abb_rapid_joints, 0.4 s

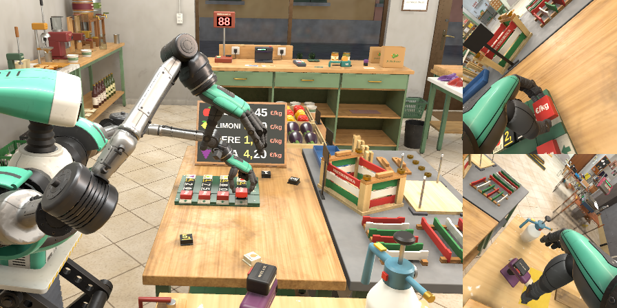R joints 123 35 -66 83 -101 107 -136, 516 -153 462, 0 0 -100, 100 0 0, 96, tips 15 -12 123, 21 106 124, 4 106 125, -13 107 122, -28 104 102. L joints 72 81 -71 87 82 -46 7, 550 486 65, 1 0 -100, -100 1 -1, 39, tips 15 -19 124, 24 -73 125, 6 -73 125, -10 -42 56, -22 -41 51. Torso joints 249. Base. Camera 524 -1048 775, -1 94 -35, 100 2 2
T_ROB_R: MoveAbsJ [122.8,35.5,-65.7,83.4,-101.3,106.5,-135.7], vmax, fine, tool0;
T_ROB_R: g_MoveTo 96.0;
T_ROB_R: Set_thumb [14.9,-12.0,123.1];
T_ROB_R: Set_index [21.1,105.6,124.2];
T_ROB_R: Set_middle [3.9,106.3,125.3];
T_ROB_R: Set_ring [-12.5,106.7,121.6];
T_ROB_R: Set_little [-28.2,104.4,102.2];
T_ROB_L: MoveAbsJ [71.6,81.0,-70.8,87.1,82.1,-46.4,7.4], vmax, fine, tool0;
T_ROB_L: g_MoveTo 38.6;
T_ROB_L: Set_thumb [15.0,-19.2,123.9];
T_ROB_L: Set_index [23.9,-72.7,125.0];
T_ROB_L: Set_middle [6.2,-72.9,124.8];
T_ROB_L: Set_ring [-10.1,-42.3,56.4];
T_ROB_L: Set_little [-21.7,-41.3,51.1];
Set_torso [248.7];
Set_base [0.0,0.0,0.0];

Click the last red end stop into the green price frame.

T_ROB_L: MoveAbsJ [70.7,81.7,-71.5,88.5,78.7,-43.9,9.5], vmax, fine, tool0;
T_ROB_L: g_MoveTo 23.7;
T_ROB_L: Set_thumb [16.3,-39.7,119.0];
T_ROB_L: Set_index [22.7,-62.0,122.9];
T_ROB_L: Set_middle [5.9,-62.1,121.7];
T_ROB_L: Set_ring [-10.5,-41.9,56.8];
T_ROB_L: Set_little [-21.0,-40.4,51.7];
Set_base [0.2,-0.2,0.0];
